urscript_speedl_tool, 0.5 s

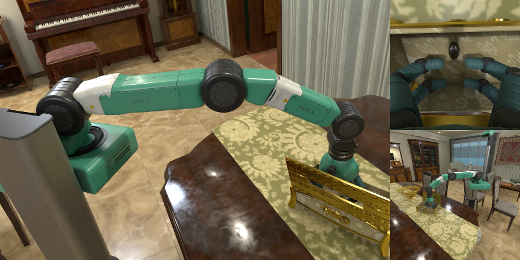R 295 712 687, 0 100 0, 69 0 -72, 28, tips 18 -22 130, 18 22 131, -18 22 130, -18 -22 130. Camera 766, -8 54 84, 99 14 0

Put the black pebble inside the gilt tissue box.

speedl(in_tool([0.011, -0.024, -0.209, 0.00, 0.00, 0.00]), a=5)
rq_move(144)
set_thumb([0.000, -0.024, 0.008])
set_index([0.000, 0.027, 0.010])
set_middle([0.000, 0.028, 0.012])
set_ring([0.000, -0.028, 0.012])
